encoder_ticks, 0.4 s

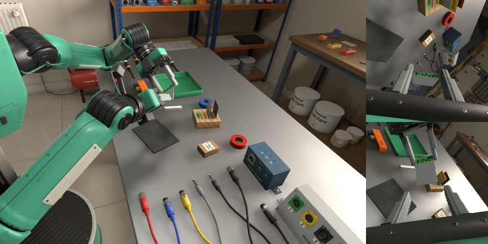R joints 70 -5 -65 88 -100 50 -56, 494 327 196, -6 90 -42, 70 34 63, 62. L joints -25 61 51 137 -105 73 128, 451 449 177, 77 -18 -62, 64 29 71, 50. Torso joints 569. Camera 816 -135 580, -35 70 -62, 86 50 7
2847,1996,1307,3051,909,2617,1406,62,1767,2745,2625,3604,852,2881,3504,50,569

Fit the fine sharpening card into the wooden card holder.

2850,2097,1319,3179,819,2650,1650,62,1749,2780,2620,3627,752,2895,3401,42,569
